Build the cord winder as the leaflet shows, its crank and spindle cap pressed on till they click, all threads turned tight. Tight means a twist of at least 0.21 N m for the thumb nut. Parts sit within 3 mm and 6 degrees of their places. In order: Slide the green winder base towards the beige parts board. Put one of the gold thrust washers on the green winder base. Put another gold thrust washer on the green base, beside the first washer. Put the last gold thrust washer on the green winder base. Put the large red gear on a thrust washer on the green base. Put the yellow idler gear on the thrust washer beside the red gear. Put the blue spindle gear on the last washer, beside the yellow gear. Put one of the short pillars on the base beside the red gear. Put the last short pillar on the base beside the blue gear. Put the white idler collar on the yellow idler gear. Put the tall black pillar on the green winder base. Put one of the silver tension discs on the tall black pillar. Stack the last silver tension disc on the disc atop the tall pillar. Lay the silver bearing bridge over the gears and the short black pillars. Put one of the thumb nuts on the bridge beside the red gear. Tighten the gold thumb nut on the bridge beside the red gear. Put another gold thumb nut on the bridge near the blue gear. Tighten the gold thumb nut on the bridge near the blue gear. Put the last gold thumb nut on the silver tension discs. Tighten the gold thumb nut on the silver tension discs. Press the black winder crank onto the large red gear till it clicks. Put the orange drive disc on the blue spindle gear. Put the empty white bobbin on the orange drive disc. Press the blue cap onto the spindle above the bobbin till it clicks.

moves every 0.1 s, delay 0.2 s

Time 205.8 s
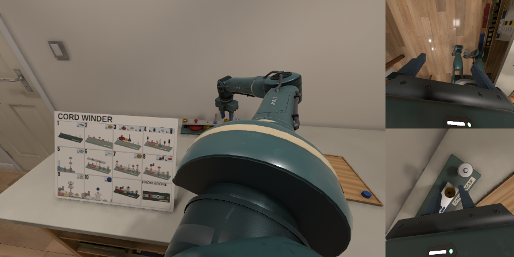C534 R553604429517597516570500429042e561537351 L407542193500600500542500591110e440499126 E434534

R498499498490475508500
R499501499495470503500
R500504500499468500500
R500507500501468500500
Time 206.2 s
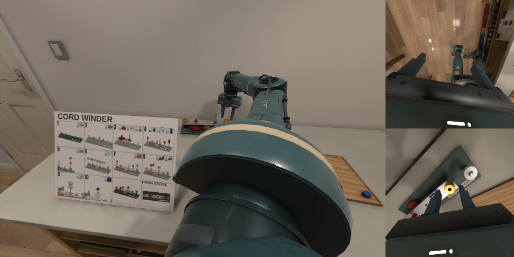C535 R551603429500600500590501457042e554541354 L407542193500600500542500591110e440499126 E434534

R500509500501471500500
R501508500500476500500
R500506500500484500500
R500503500500493500500
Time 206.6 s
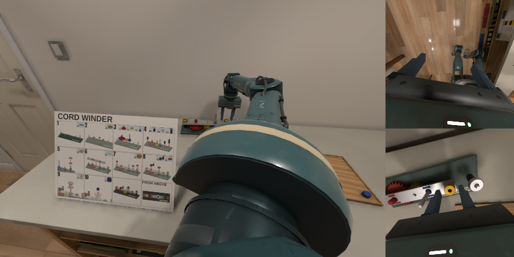C535 R551606429500600500600500502042e554542355 L407542193500600500542500591110e440499126 E434534

hold
hold
R499500500500478500500
R499500500501455500500
